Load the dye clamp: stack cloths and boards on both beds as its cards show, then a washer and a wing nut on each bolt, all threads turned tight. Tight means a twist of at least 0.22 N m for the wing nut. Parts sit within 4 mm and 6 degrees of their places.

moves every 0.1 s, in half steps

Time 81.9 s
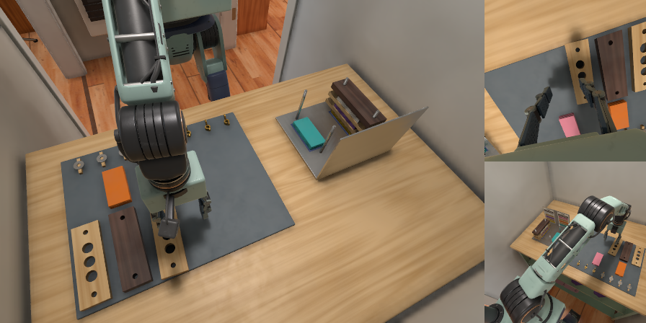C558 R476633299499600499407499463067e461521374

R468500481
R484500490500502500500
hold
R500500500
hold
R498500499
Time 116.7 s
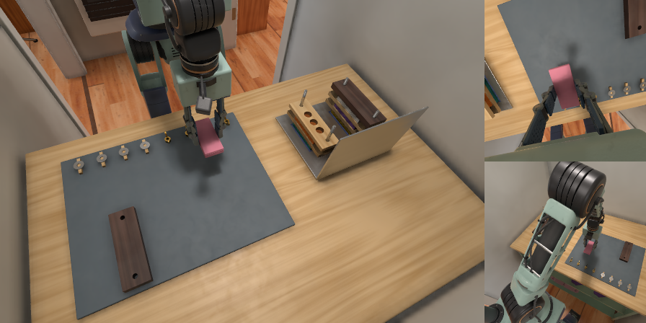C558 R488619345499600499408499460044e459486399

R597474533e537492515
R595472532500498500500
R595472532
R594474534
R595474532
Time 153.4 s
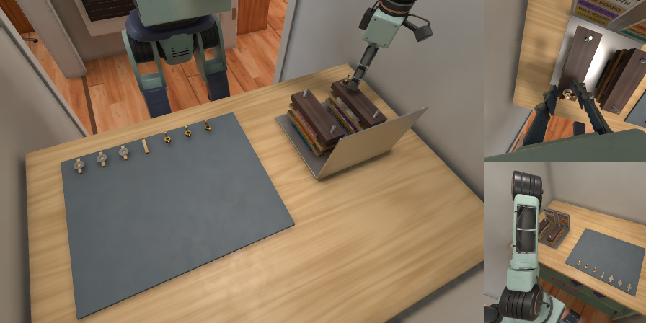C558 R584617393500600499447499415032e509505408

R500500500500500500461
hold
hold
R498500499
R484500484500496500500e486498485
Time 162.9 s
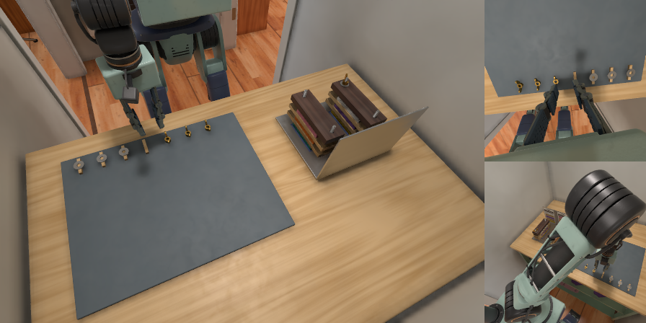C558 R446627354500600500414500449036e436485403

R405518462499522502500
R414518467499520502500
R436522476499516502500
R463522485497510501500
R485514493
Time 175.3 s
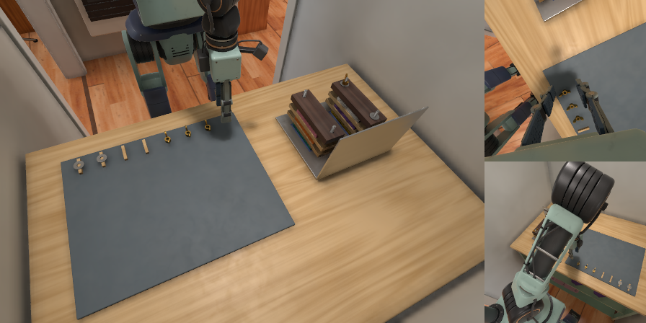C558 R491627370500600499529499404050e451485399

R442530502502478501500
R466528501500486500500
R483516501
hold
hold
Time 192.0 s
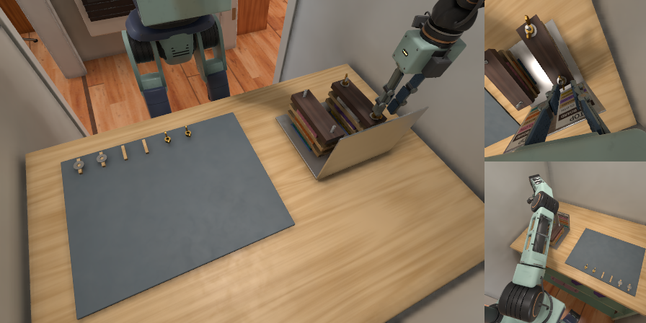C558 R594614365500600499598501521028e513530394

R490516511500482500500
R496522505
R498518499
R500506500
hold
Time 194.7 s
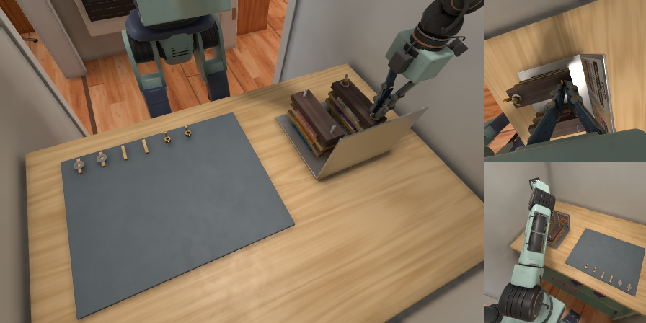C558 R593618367500600499532499405008e514526397

R500500500500524500500
hold
hold
R500500500500526500500
R500500500500554500500
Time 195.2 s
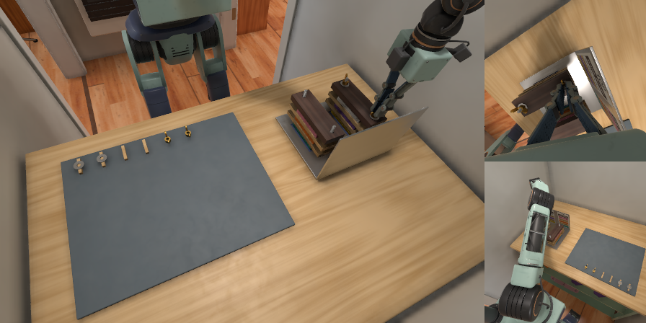C558 R593618367500600499514499401007e514525397

R500500500500564500500
R500500500500558500500
R500500500500538500500
hold
hold
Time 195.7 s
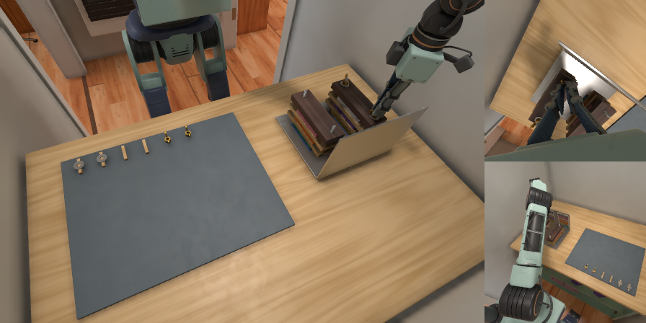C558 R593618367500600499474499403007e515524399

hold
R500500500500526500500
R500500500500554500500
R500500500500562500500
R500500500500558500500
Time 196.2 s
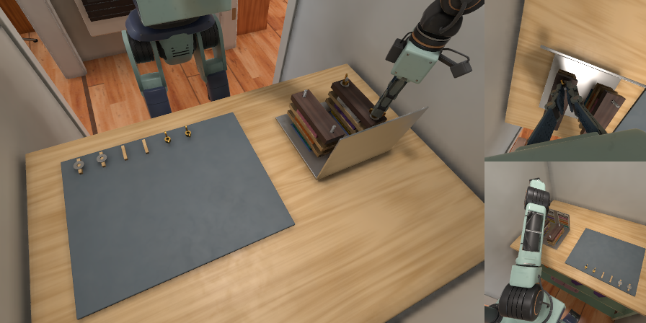C558 R593618367500600499445499416008e516523400

R500500500500536500500
hold
hold
R500500500500528500500
R500500500500554500500e503500503
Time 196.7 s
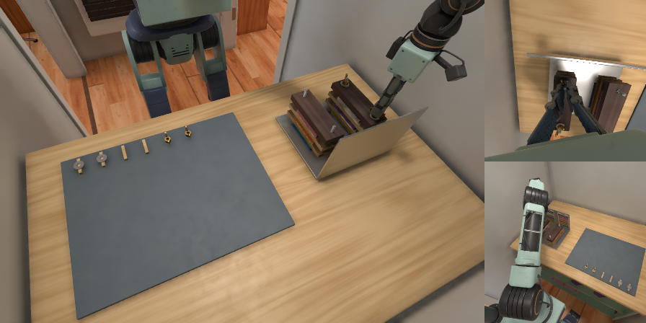C558 R593618367500600499427500432007e517523401

R500500500500562500500
R500500500500558500500
R500500500500536500500
R500500500500514500500
hold
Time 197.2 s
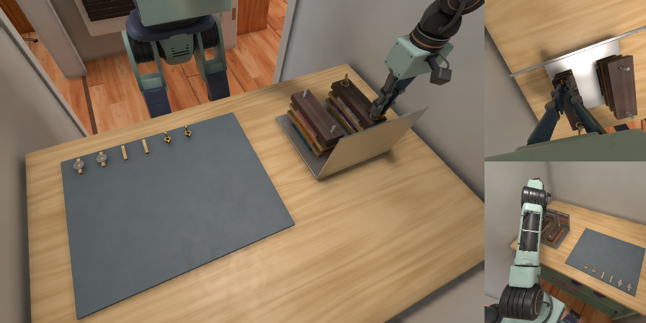C558 R593618367500600499406500465007e517522403

hold
R500500500500526500500
R500500500500552500500
R500502500499564502500
R500502500500560500500
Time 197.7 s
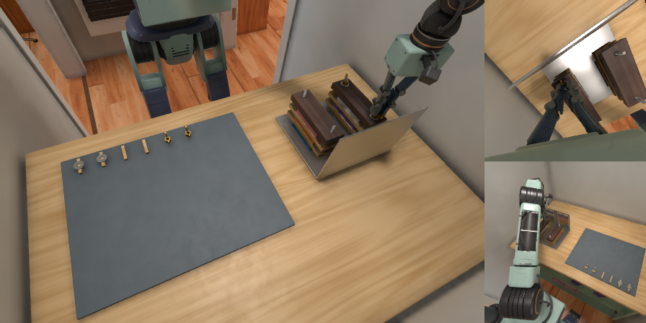C558 R593618367500600499400500495010e518522404

R500502500500538500497
hold
hold
hold
hold
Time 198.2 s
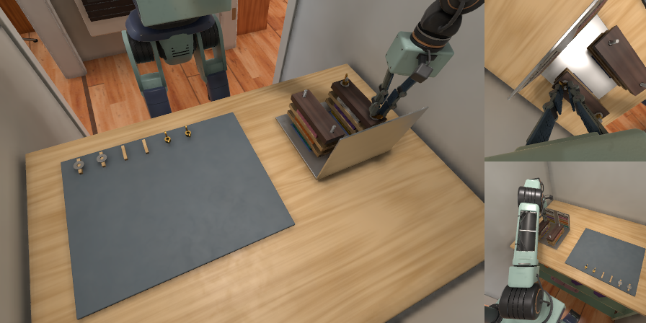C558 R593618367500600499400500509014e519521405

R500502500500508500522
hold
hold
hold
R500492500500500500492
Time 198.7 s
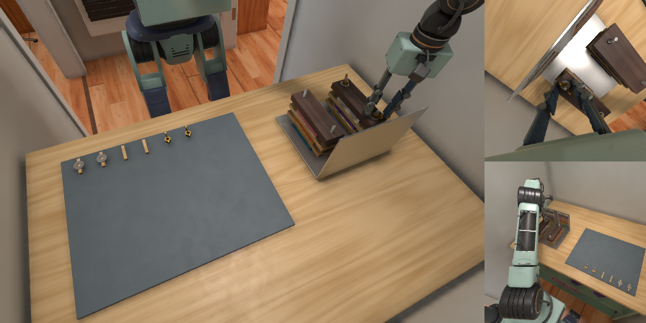C558 R593618367500600499401500512036e519521405

R500480500
R495478509500496500500
R490486524500490500500
R482494540500482500500
R474498557500474500500e474448508
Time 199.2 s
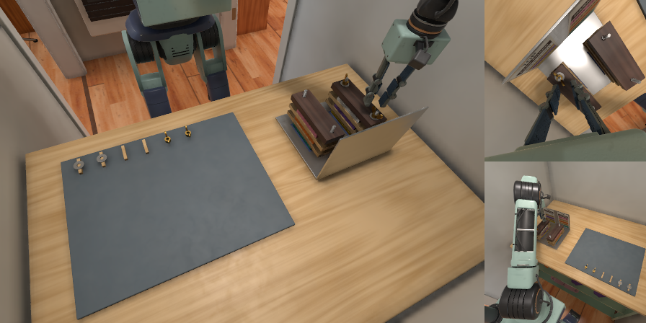C558 R590614373500600499400500502028e516514407

R469498566500470500500
R468498569500470500500
R468500569502470501500
R469500568502470501500
R473500556501474503500
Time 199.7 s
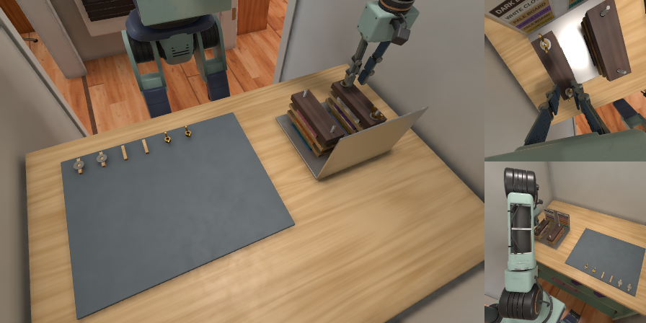C558 R581614392500600499404500473028e509501411

R479500544499480502500
R489500526500466500500
R496500511502432501500
R500500500502410501500
R500500500502402501500
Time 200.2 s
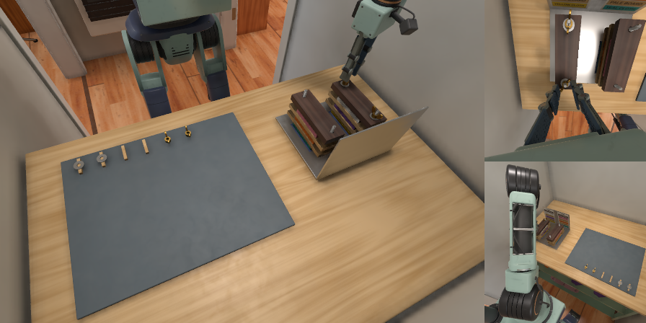C558 R579614396500600499433499425028e506498411

R500500500500402500500e487516468
R501500498500402500500
R501500498500402500500
R500500500500402500500
R499500502500402500500
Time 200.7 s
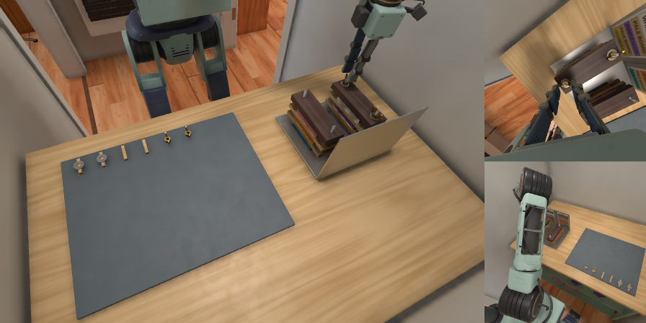C558 R579614397500600499521499402028e503503403

R500502500500402500500e489520471
R500500500498400499500
R500500500500402500500
R499500502500402500500
R500502500500402500500e490524473
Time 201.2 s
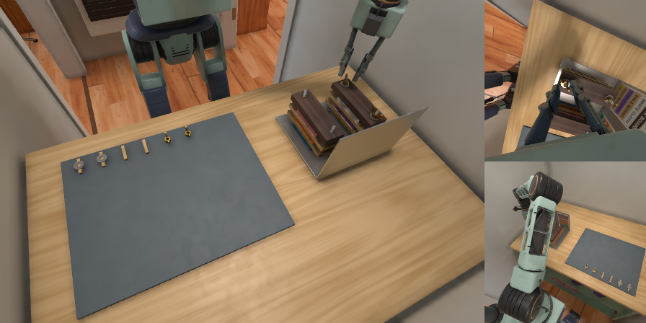C558 R579615397500600499592500460028e500508396

R500504500500424500500
R501512498500464500500
R502516501
R500516500
R500512500
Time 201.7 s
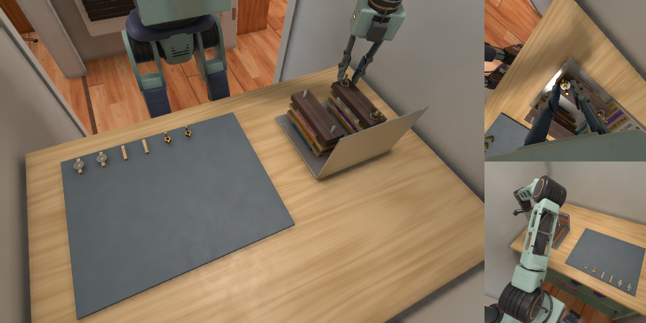C558 R579618396500600499599500484028e500512393

hold
hold
R500500500500500500481
hold
hold
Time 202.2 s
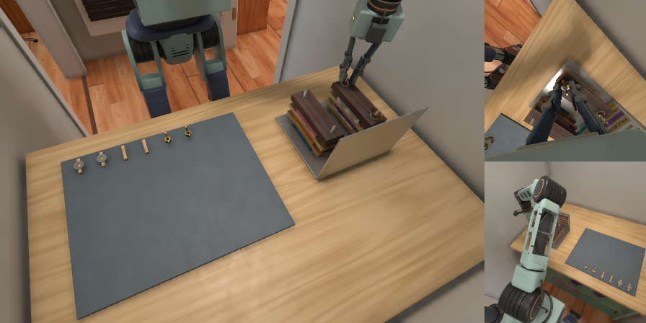C558 R579618397500600499599500484019e500512393

hold
hold
hold
R500500500500506500500
R500500500500528500500
R500500500500550500500
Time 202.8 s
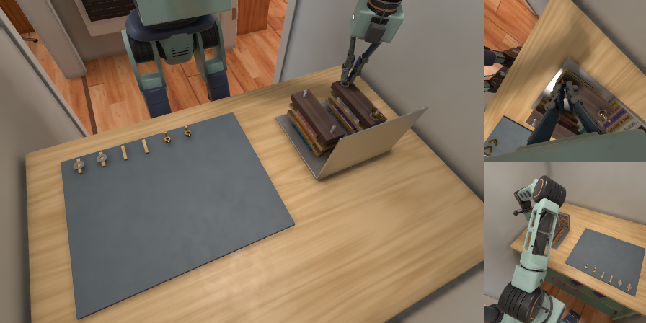C558 R579618396500600499597500475008e500511393

R500500500500562500500
R500500500500560500497
R500500500500538500500
hold
hold
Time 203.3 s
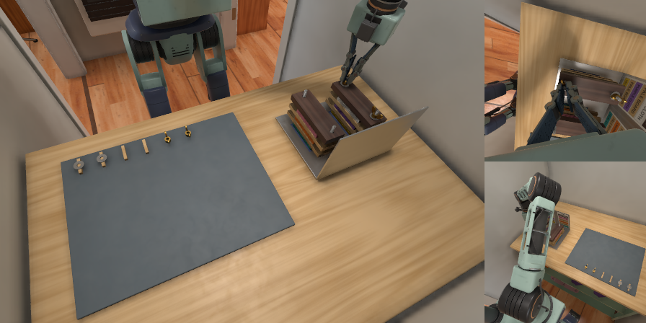C558 R579618396500600499580499439007e501508396

hold
hold
R500500500500546500500e504496508
R500500500500590500500
R500500500500606500500
R500500500500600500500
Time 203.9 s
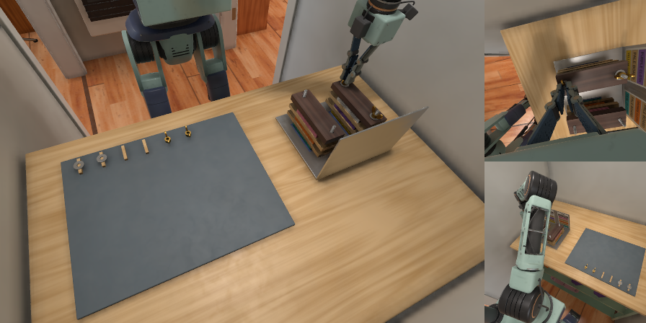C558 R579618396500600499547499412008e503506400

R500500500500564500500
hold
R500500500500504500500
hold
hold
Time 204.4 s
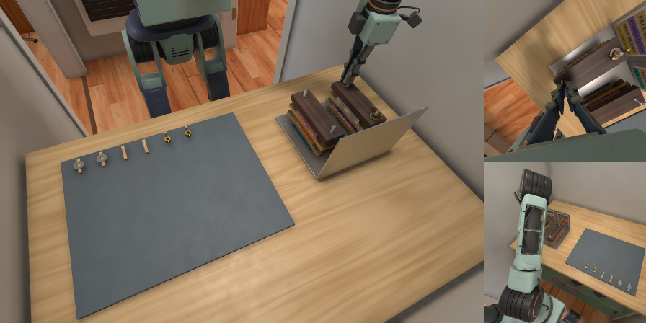C558 R579618396500600499510499401007e504504403

R500500500500526500500
R500500500500554500500e505494510
R500500500500564500500
R500500500500560500500
R500500500500536500500
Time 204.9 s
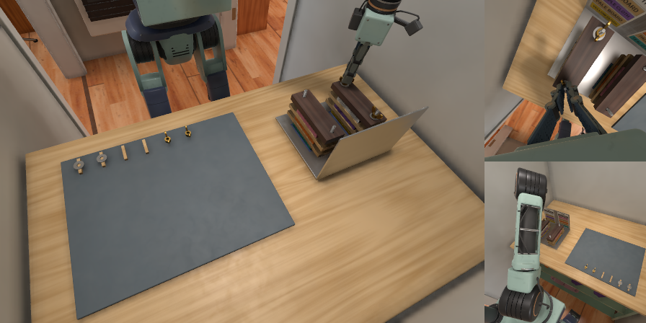C558 R579618396500600499465499407007e505502406

R500500500500512500500
hold
hold
R500500500500528500500
R500500500500554500500
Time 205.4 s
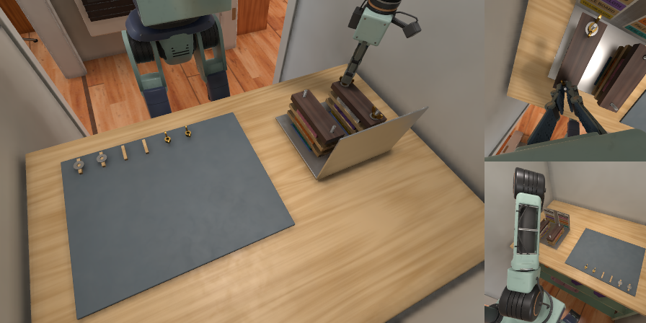C558 R579618396500600499450499413008e506502407

R500500500500562500500
R500500500500560500500
R500500500500538500500
hold
hold
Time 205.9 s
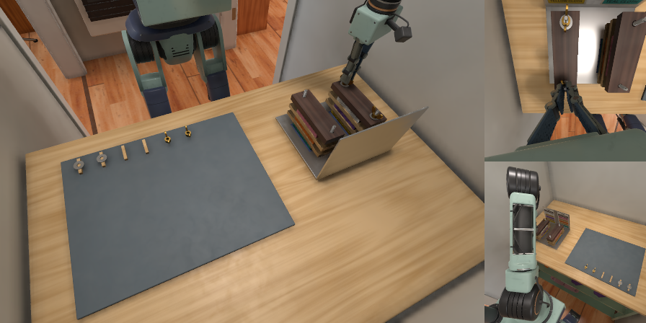C558 R579618397500600499424499435007e507500410

R500500500500528500500
R500500500500554500500e506498508
R500500500500564500500
R500500500500558500500
R500500500500538500500
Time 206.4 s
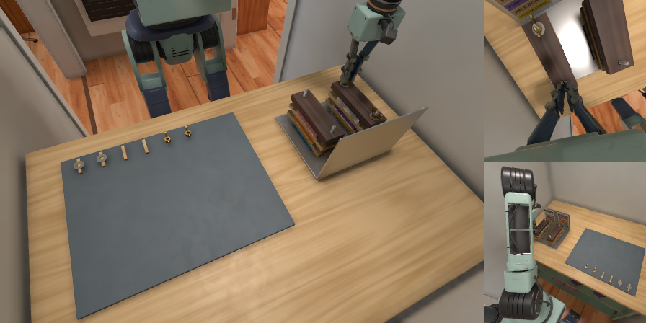C558 R579618397500600499403500476008e509499413

hold
hold
R500500500500526500500
R500500500500554500500
R500500500500562500500
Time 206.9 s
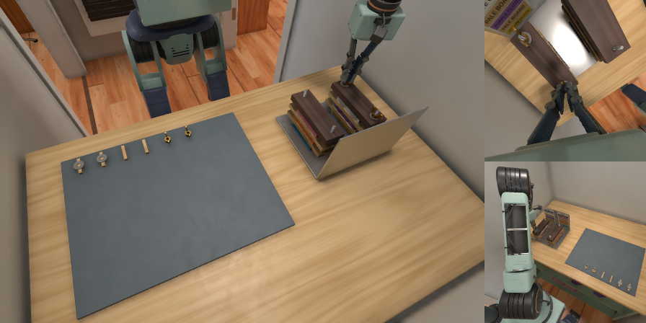C558 R579618397500600499400500504008e510499415

R500500500500558500500
R500500500500536500500
hold
hold
R500500500500528500500
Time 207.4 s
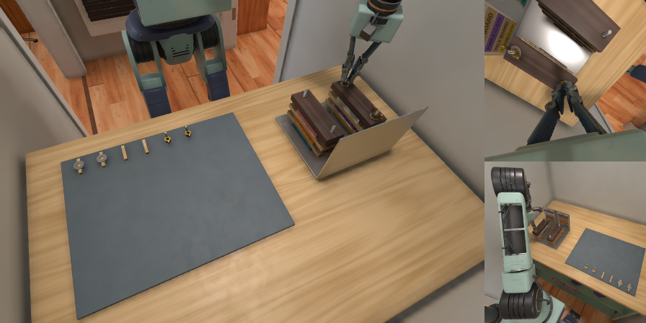C558 R579618397500600499403500525007e511498418

R500500500500554500500
R500500500500562500500
R500500500500558500500
R500500500500536500500
hold
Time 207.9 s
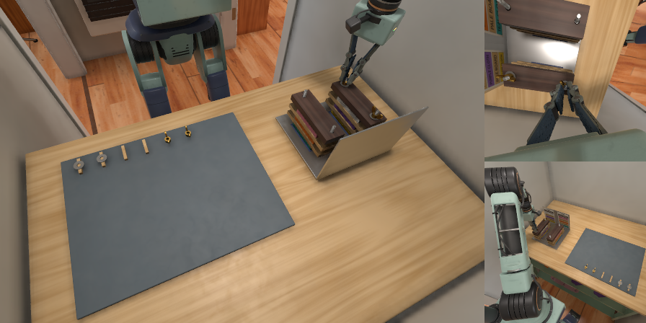C558 R579618397500600499424501565010e513497422

R500500500500506500497
hold
R500500500500504500506
hold
hold
R500500500500514500500
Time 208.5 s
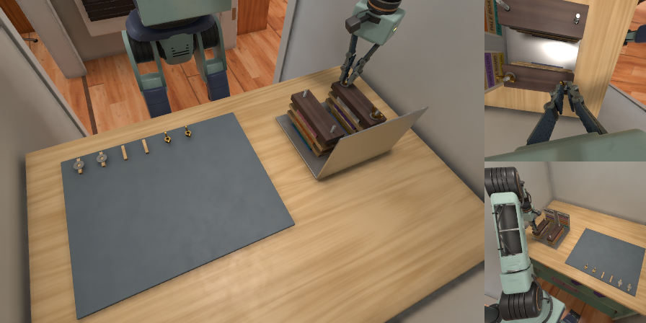C558 R579618397500600499425501566011e513497422

R500500500500526500500
R498502499500530500500
R498502499500530500500
hold
R500502500499512502490
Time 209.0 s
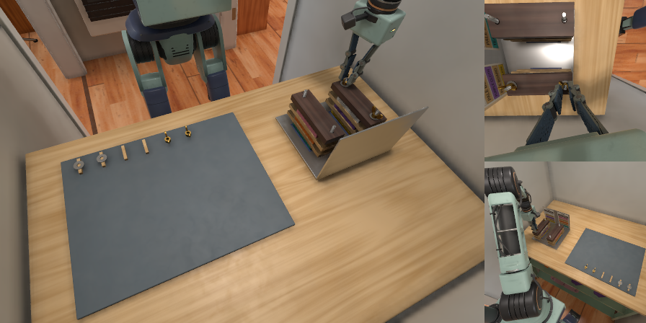C558 R579618397501600499437501578015e513497424

R500502500499510502492
hold
R498502499500508500500
hold
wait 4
R500502500500508500520
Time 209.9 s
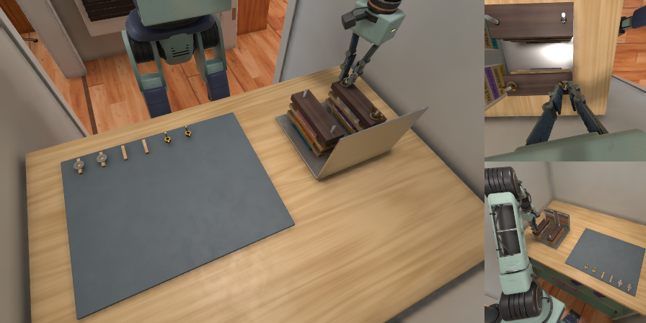C558 R579618397500600499438501579018e513497424

hold
hold
hold
R500488500e493496496
R498468499
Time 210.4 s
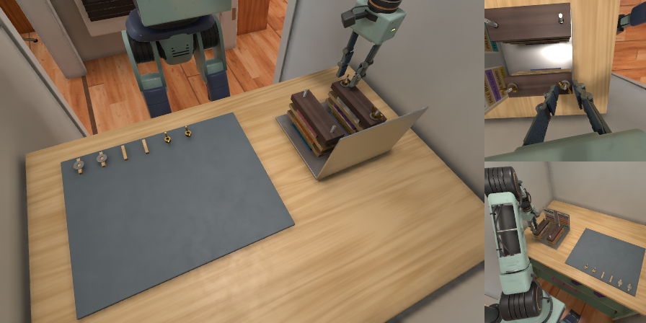C558 R579616397500600499440500580036e513497424

R491450495500498500500
R479438493500494500500
R456446485500490500500
R432472477500484500500
R415494471502480501500
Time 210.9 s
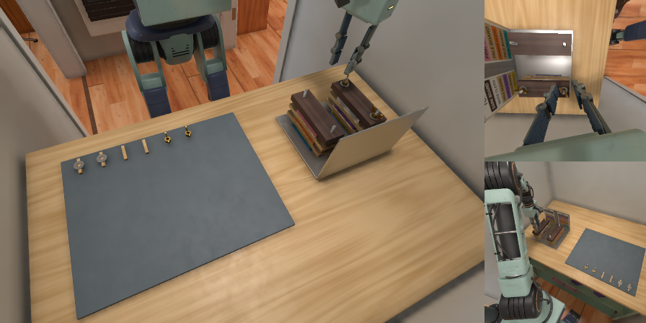C558 R567605393501600499433501574036e503487424

R404502465501478503500
R400504464499476502500
R398506465500476500500
R396508465500476500500
R398510464499476502500
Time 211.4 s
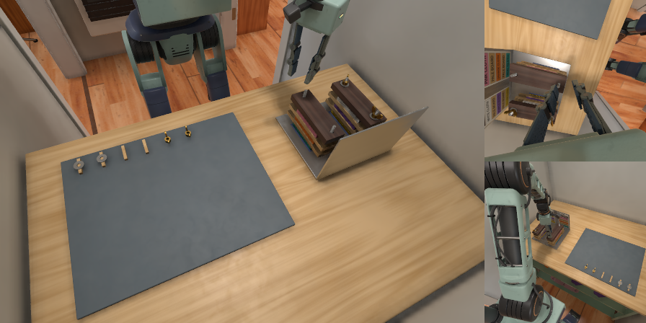C558 R539607383501600499418501557036e487479422

R398512464501476503500
R400516466501476503500
R400518466499476502500
R398518465499476502500
R398518464499476502500e452496480
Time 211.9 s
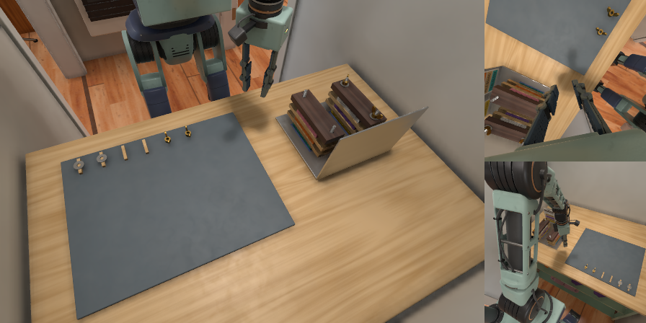C558 R513611375500600500408500539036e474476419

R400518464499476502500
R400520464500476500500
R400520466500476500500
R400518466499476502500
R400518464499476502500
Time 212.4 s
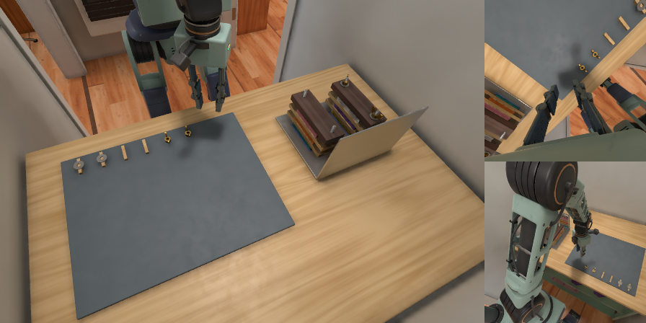C558 R482617364500600500401500514036e461477413

R400518464499476502500
R398518464499476502500
R398518465499476502500
R398520465499476502500
R400518464500476500500
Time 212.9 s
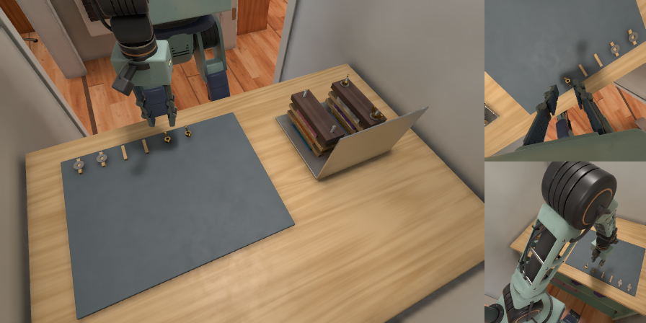C558 R457621356500600500400500493036e447481406

R398518464500476500500
R398518465499476502500
R400518466497476501500
R402520465497476501500
R404524465499478502500e436536485
